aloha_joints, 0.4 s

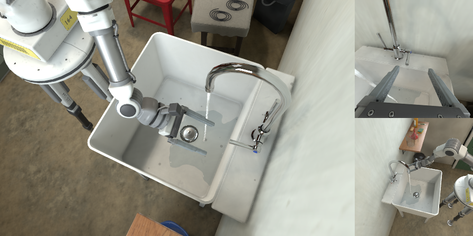R joints 1 58 -22 103 140 47 37, 671 -114 987, 82 13 -56, 13 -99 -4, 78. Torso joints 430. Camera 731 -314 1657, -22 31 -93, 90 43 -8
[0.017, 1.007, -0.383, 1.794, 2.436, 0.824, 0.643, 0.97, 0.430]

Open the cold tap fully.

[0.009, 0.922, -0.423, 1.830, 2.313, 0.744, 0.710, 0.97, 0.430]
